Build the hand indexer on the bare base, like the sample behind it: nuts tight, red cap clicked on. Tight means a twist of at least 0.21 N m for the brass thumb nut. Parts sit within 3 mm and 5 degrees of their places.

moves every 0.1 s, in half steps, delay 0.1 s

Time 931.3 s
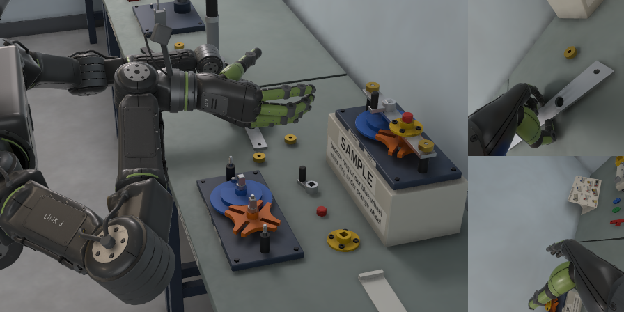C533 R519640515576496565565522427096t515488623i521606624m504606625r487607622l472604602e467663433 L508763685496599516402500479017t517476607i518432608m506456565r490459558l479459552e412711655

L499464484m500499498r499499499l500499499
L499436470
L496424445
L494432424500498500500r500498499
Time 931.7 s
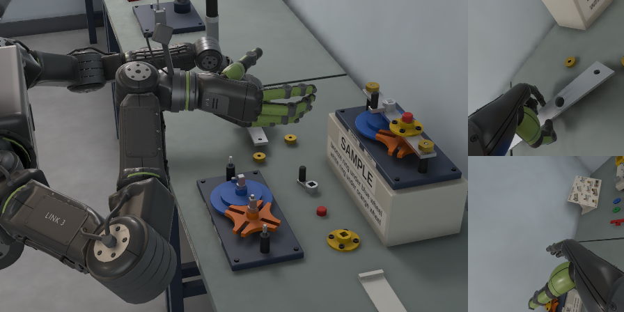C533 R519640515576496565565522427096t515488623i521606624m504606625r487607622l472604602e467663433 L508752677497599516402500480017t518476607i518432608m506455563r490459557l478458551e410710657

L496444413
L497454407500498500500
L499462403
L498468402
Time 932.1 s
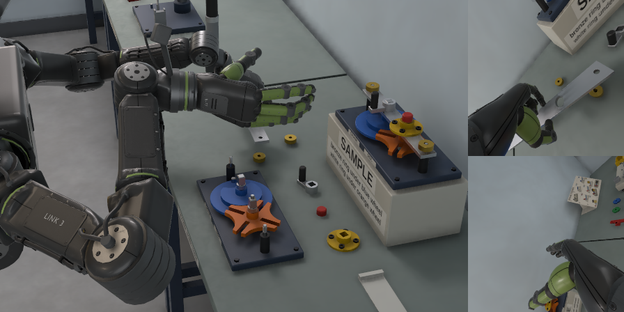C533 R519640515576496565565522427096t515488623i521606624m504606625r487607622l472604602e467663433 L507742658497599516402500478017t518476607i518432608m506455563r490457556l478458551e411710656

L497470400498498501500
L496474399
L496480399
L496484399500498500500
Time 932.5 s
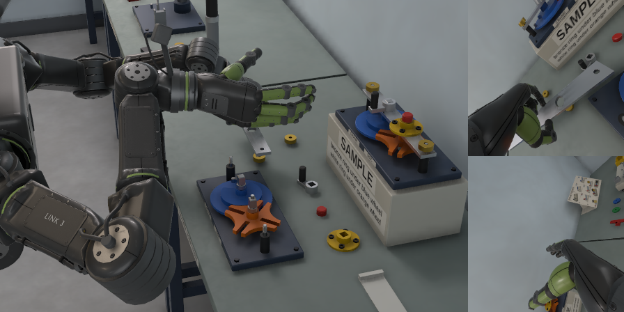C533 R519640515576496565565522427096t515488623i521606624m504606625r487607622l472604602e467663433 L507737635497599516403500477017t518476607i518432608m506455563r490457556l478458551e417713651

L497484400e542508466
L496488399e545506462
L496490399
L496492399
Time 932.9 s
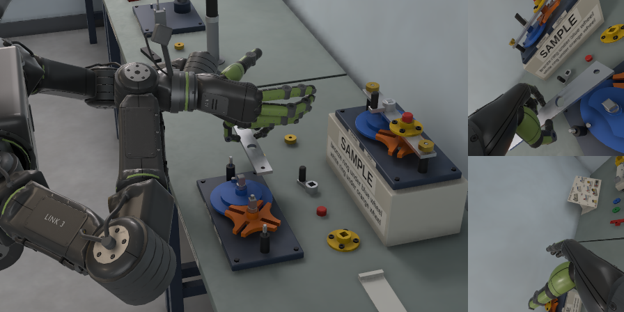C533 R519640515576496565565522427096t515488623i521606624m504606625r487607622l472604602e467663434 L506735613497599516403501476017t518476607i518432608m506455563r490457556l478458551e427715643

L497494400500498500500
L497496400
L496498401
L495504411
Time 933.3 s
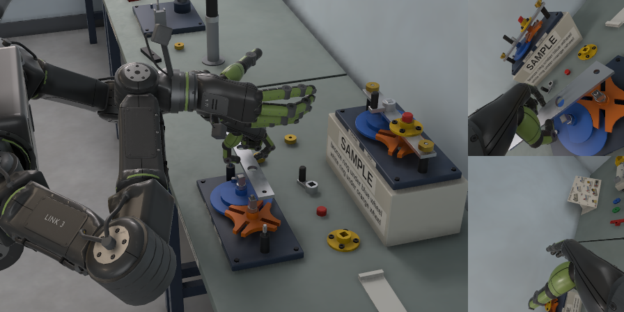C533 R519640515576496565564522427096t515488623i521606624m504606625r487607622l472604602e467663434 L506735590497599516403501475017t518476607i518432608m506455563r490457556l478458551e436718629

L495512433498498501500
L496514459
L498508482
hold
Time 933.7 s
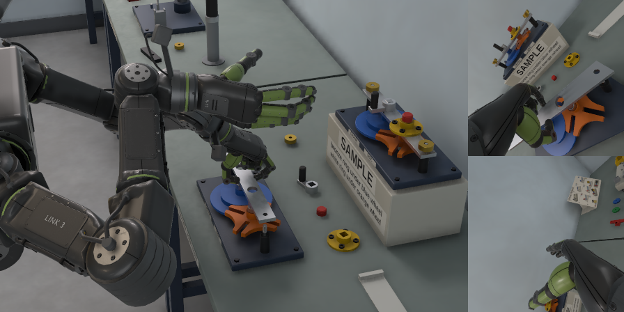C533 R519640514576496565565522427096t515488623i521606624m504606625r487607622l472604602e467663434 L505737580496599515403500474017t518476607i518432608m506455563r490457556l478458551e439719622

hold
hold
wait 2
L497496502
L496498505
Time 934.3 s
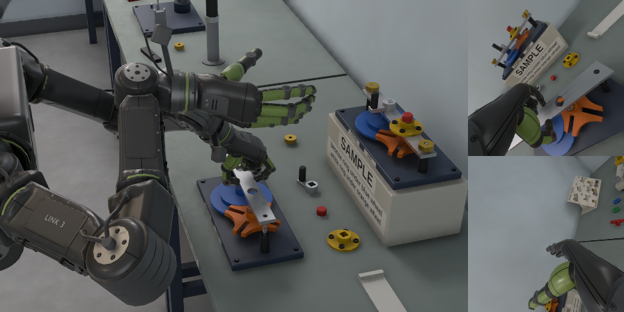C533 R519640515576496565565522427096t515488623i521606624m504606625r487607622l472604602e467663434 L505738580496599515403500475017t518476607i518432608m506455563r490457556l478458551e439719622

hold
hold
hold
hold
L500500500499502498500
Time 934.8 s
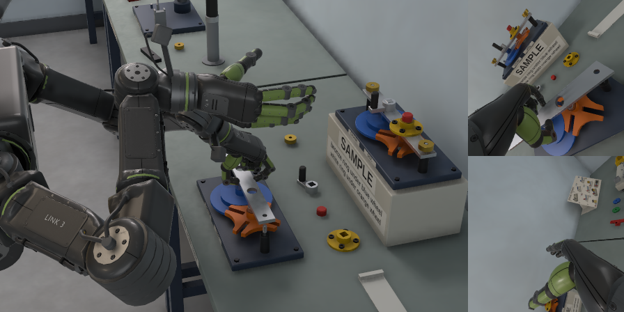C533 R519640515576496565565522427096t515488623i521606624m504606625r487607622l472604602e467663434 L505738580496599515403500475017t518476607i518432608m506455563r490457556l478458551e439720622

L500504500
L498508501
L498508501
L498508501e496500505
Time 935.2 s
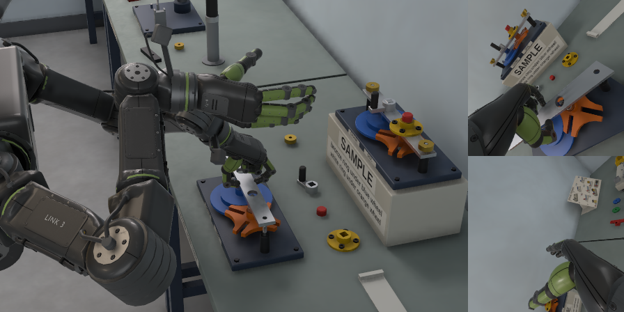C533 R519640515576496565565522427096t515488623i521606624m504606625r487607622l472604602e467663434 L506740580497599515403500475017t518476607i518432608m506455563r490457556l478458551e438721622

L497508502499500498500e496498505
L497506502
L498508501
L498508501
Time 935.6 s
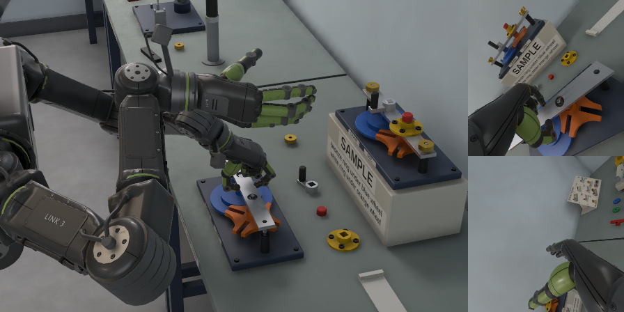C533 R519640515576496565565522427096t515488623i521606624m504606625r487607622l472604602e467663433 L506742580497599514403501475017t518476607i518432608m506455563r490457556l478458551e437721623

L498508501
L497508502
L497508502
L497506499
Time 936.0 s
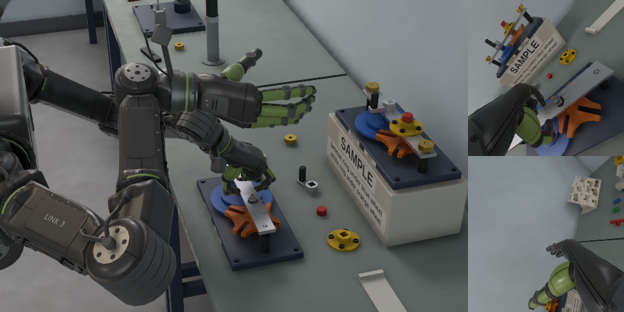C533 R519640515576496565565522427096t515488623i521606624m504606625r487607622l472604602e467663433 L506745580497599514403501475017t518476607i518432608m506455563r490457556l478458551e436722623

L497506499
L498508501
L498508501
L498508501
